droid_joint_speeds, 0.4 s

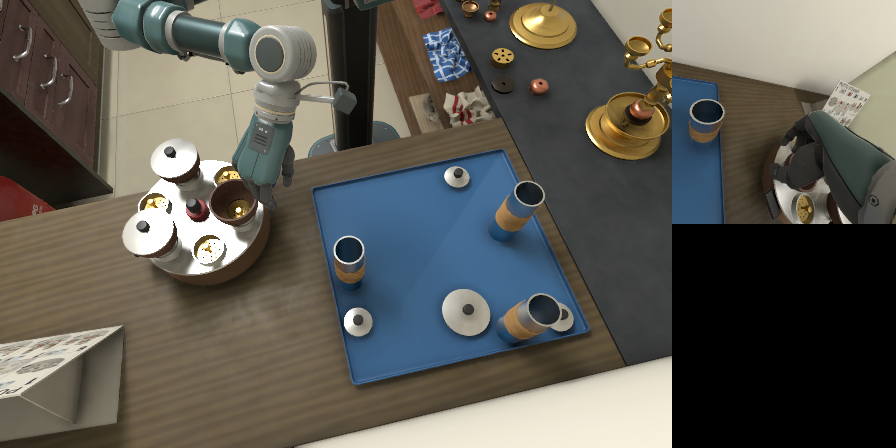R joints 119 79 -109 123 -118 96 -91, 465 -363 225, 1 0 -100, 65 -76 1, 18, tips 15 24 124, 15 70 125, 7 44 74, -10 41 66, -21 40 59. Torso joints 651. Base. Camera 825 -373 811, -41 12 -90, 37 93 -5

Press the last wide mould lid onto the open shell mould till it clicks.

[-0.20, -0.88, -0.05, -0.57, 0.13, -0.15, 0.40, 0.82, 0.000, 0.000, 0.000, 0.000, 0.000, 0.000, 0.000, 0.000, 0.000, 0.000, 0.000, 0.000, -0.001, -0.003, 0.002, 0.002, 0.000, 0.000, 0.000]
